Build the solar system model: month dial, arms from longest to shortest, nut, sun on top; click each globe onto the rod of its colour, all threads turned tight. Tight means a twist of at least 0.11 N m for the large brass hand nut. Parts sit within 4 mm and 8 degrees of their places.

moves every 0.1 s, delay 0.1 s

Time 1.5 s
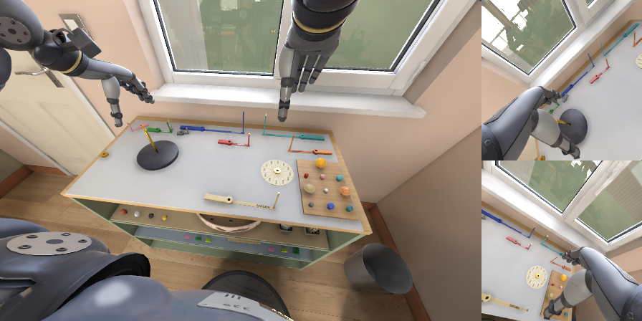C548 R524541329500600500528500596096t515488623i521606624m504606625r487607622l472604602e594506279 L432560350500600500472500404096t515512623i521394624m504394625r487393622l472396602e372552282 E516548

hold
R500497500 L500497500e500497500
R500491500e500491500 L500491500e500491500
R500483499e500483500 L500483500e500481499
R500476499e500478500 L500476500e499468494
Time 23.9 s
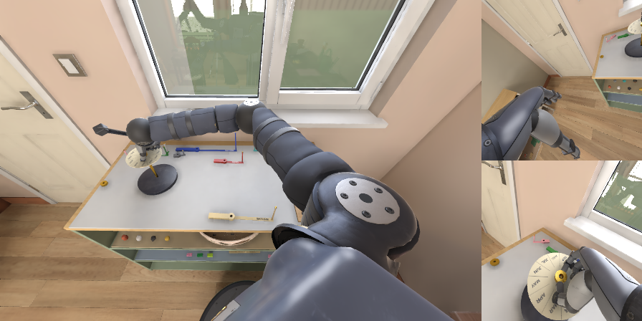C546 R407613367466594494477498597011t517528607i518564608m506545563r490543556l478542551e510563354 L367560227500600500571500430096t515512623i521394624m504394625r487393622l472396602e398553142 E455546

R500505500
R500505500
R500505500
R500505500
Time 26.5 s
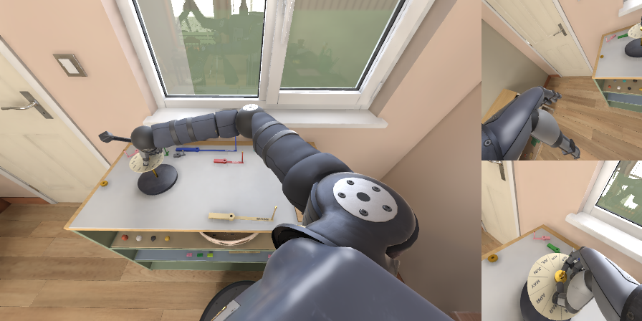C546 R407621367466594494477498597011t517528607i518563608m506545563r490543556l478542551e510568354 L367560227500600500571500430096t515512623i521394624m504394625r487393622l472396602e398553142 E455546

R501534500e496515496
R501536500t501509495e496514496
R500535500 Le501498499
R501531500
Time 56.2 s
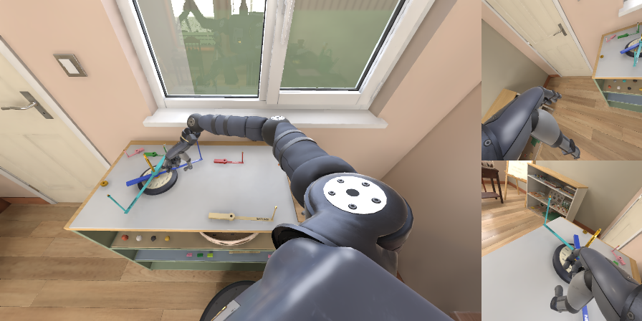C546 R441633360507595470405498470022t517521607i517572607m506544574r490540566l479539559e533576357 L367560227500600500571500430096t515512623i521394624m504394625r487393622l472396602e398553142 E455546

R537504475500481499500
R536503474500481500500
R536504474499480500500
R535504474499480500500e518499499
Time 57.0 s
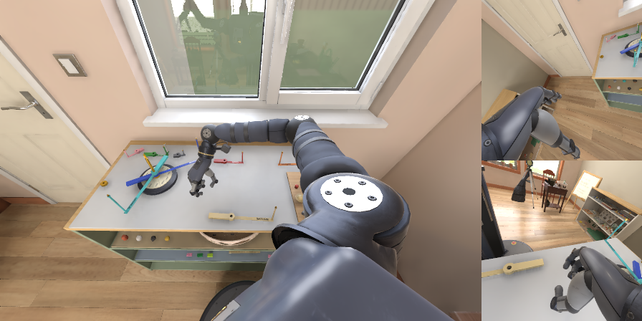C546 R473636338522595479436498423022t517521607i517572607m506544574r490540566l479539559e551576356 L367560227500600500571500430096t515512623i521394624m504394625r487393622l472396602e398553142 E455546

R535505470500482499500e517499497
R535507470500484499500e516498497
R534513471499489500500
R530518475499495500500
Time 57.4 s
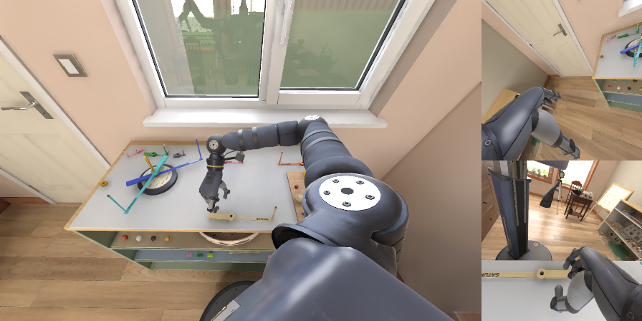C546 R488640326527595485456498410022t517521607i517572607m506544574r490540566l479539559e559575355 L367560227500600500571500430096t515512623i521394624m504394625r487393622l472396602e398553142 E455546

R519519484
R508517493
R502510498
hold
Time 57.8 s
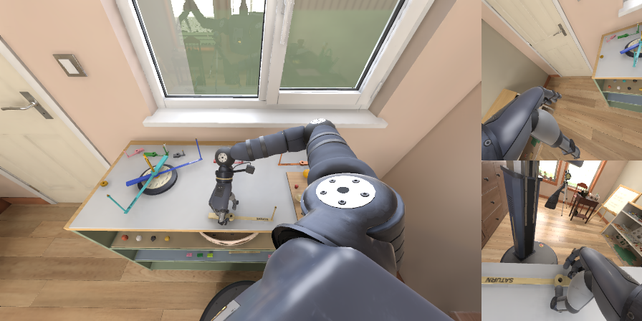C546 R493646321527595485457498410022t517521607i517572607m506544574r490540566l479539559e562577353 L367560227500600500571500430096t515512623i521394624m504394625r487393622l472396602e398553142 E455546

hold
hold
R499505500
R499510500
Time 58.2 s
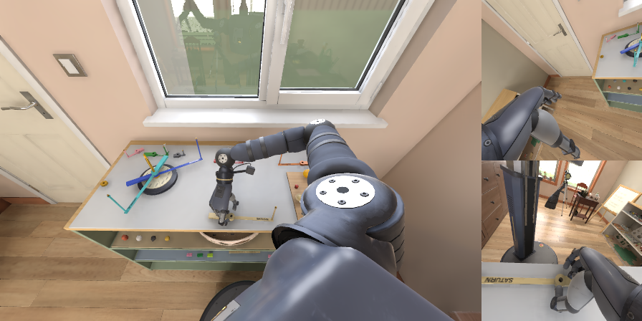C546 R493647321527595485456498410022t517521607i517572607m506544574r490540566l479539559e562577353 L367560227500600500571500430096t515512623i521394624m504394625r487393622l472396602e398553142 E455546

R500512500
R500511500
hold
R500502500
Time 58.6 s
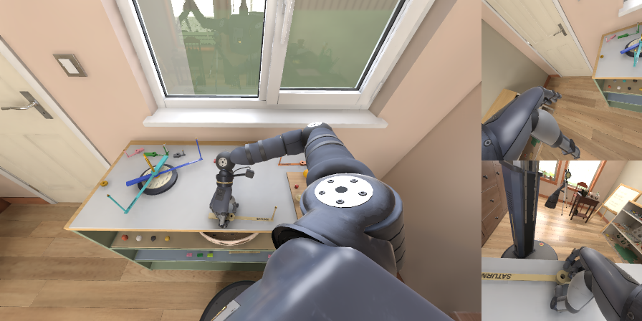C546 R493652321527595485456498410022t517521607i517572607m506544574r490540566l479539559e561579353 L367560227500600500571500430096t515512623i521394624m504394625r487393622l472396602e398553142 E455546

hold
Rt500505500i500495500
hold
Ri500495500
Rt500503500i500495500
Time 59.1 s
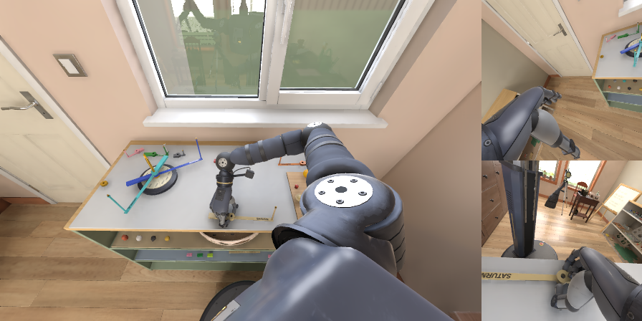C546 R493652321527595485456498410017t517524607i517568608m506544574r490540566l479539559e561579353 L367560227500600500571500430096t515512623i521394624m504394625r487393622l472396602e398553142 E455546

Ri500495500
Rt500502500i500495500
Ri500499500
Rt500502499i500497499m500500499
Rt500506497i501494497m500500497r500500497l500500498
Rt501508496i502491495
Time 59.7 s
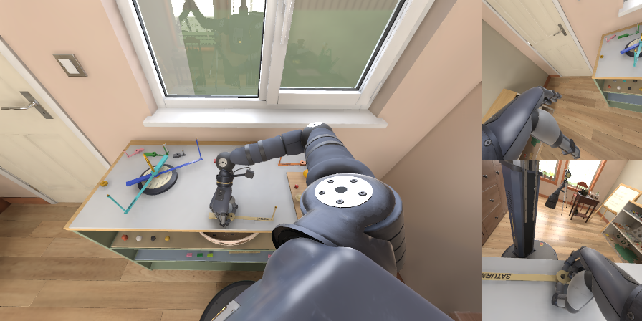C546 R493652321527595485456498410013t517527607i518564608m506544574r490540566l479539559e561579353 L367560227500600500571500430096t515512623i521394624m504394625r487393622l472396602e398553142 E455546

R499495500t500504498i501494497m500500497r500500497l501500497
R498485501t500501499i501497498m500500497r500500497
R493475504500504500500m500500497l501501498
R486469508500511500500m500500497r500500497l500500498
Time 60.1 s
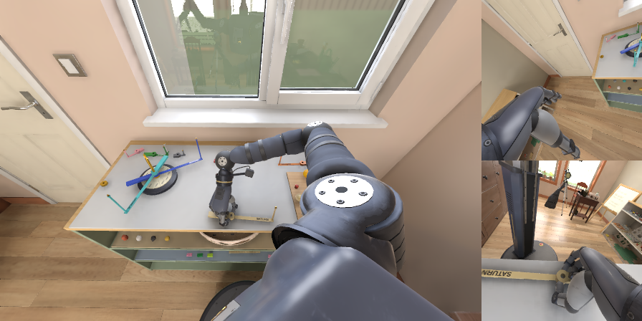C546 R493649321527595485456498410011t518528606i518564608m506544570r490540562l479540556e561578353 L367560227500600500571500430096t515512623i521394624m504394625r487393622l472396602e398553142 E455546

R482470511500516500500t499502499i500495498m500500497l500500498
R481476512500518500500t500503499m500500497r500501497l500500498
R481481512500518500500t500504498i501494497m500500497l500501498e502489502
R480483512500519500500t500505498i501493497m500500497r500501498l500501498e501490502
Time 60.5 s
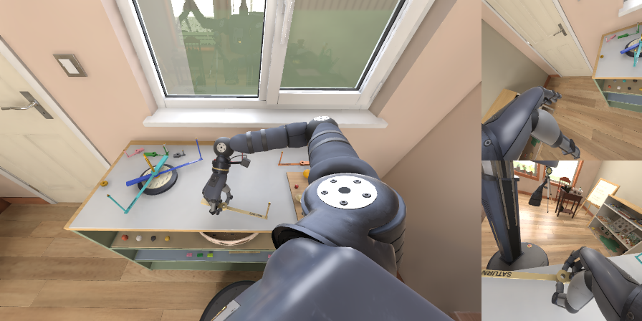C546 R484636326522595479436498423011t518528607i518564608m506544566r490541559l478540554e563573354 L367560227500600500571500430096t515512623i521394624m504394625r487393622l472396602e398553142 E455546

R480484512500519500500t500506497i502491496m500501498r500501498l500501498
R480486512500519500500m500501498
R479487513500519500500t500509496i502489495r500501499l500501499
R478487513500519500500r500501499
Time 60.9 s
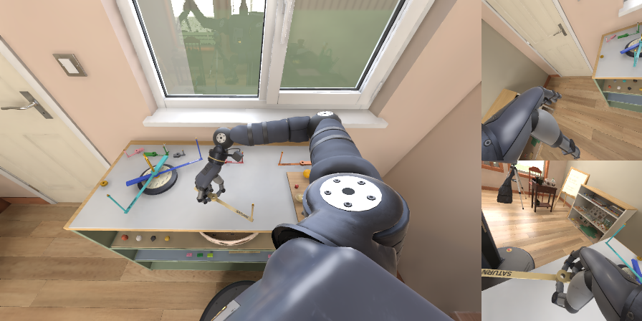C546 R477630330517595474419498441011t518528607i518564608m506545563r490542557l478541551e563571354 L367560227500600500571500430096t515512623i521394624m504394625r487393622l472396602e398553141 E455546

R478488512500518500500
R478489512501518501500
R478489513501519501500
R478489513500519500500
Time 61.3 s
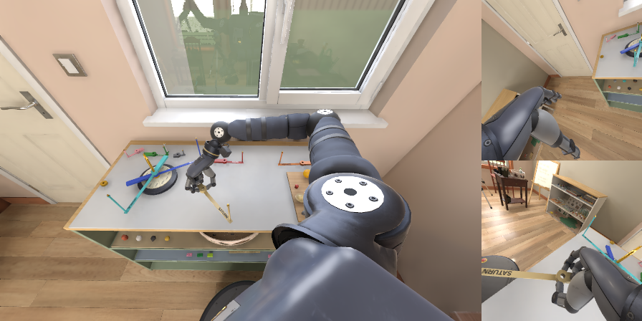C546 R467625336509595470406498466012t518528607i518564608m506545562r490542556l478542551e562570355 L367560227500600500571500430096t515512623i521394624m504394625r487393622l472396602e398553141 E455546

R478490513500519500500
R478490513500519500500
R478490513500519500500
R478490513501519500500e489492504
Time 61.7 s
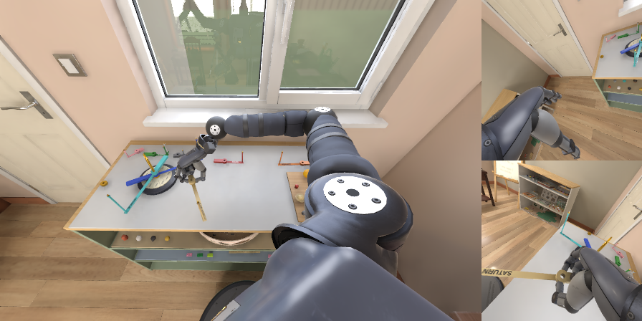C546 R457620341500595469400498494012t518528607i518564608m506545562r490542556l478542551e560568356 L367560227500600500571500430096t515512623i521394624m504394625r487393622l472396602e398553141 E455546

R478490513501519500500 Le499501501
R478490512500519501500
R477491512500519501500
R477491513500519500500
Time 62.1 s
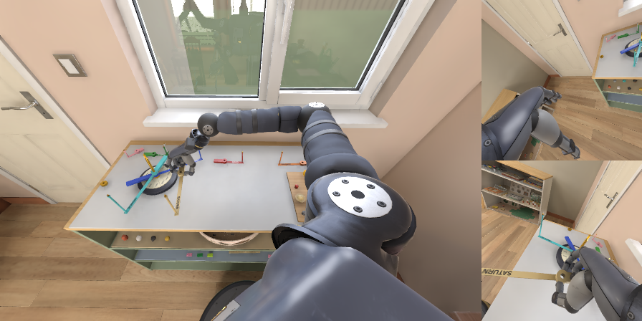C546 R445616348490595470403498525012t518528607i518564608m506545562r490542556l478542551e553566358 L367560227500600500571500430096t515512623i521394624m504394625r487393622l472396602e398553142 E455546

R478491513500519500500
R478492513500519500500
R477492513500519500500
R476492513500519500500
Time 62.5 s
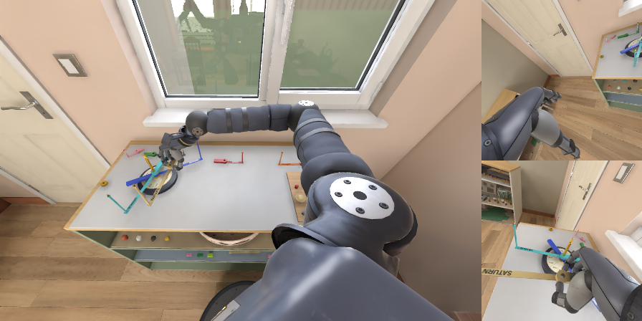C546 R436613353484595474412498548012t518528607i518564608m506545562r490542556l478542551e547565359 L367560227500600500571500430096t515512623i521394624m504394625r487393622l472396602e398553142 E455546

R476493513501519500500
R476494513501519500500
R474495514500518500500
R470496516500515500500
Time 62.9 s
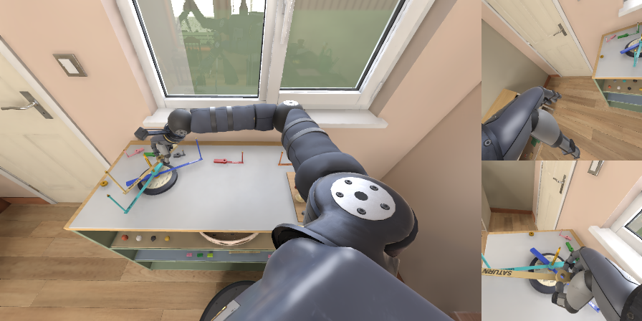C546 R426610359477595480429498571012t518528607i518564608m506545562r490542556l478542551e535565359 L367560227500600500571500430096t515512623i521394624m504394625r487393622l472396602e398553142 E455546

R471498516500510500500e468498496
R478501513e478496497
R487503507e487498498
Re496501499
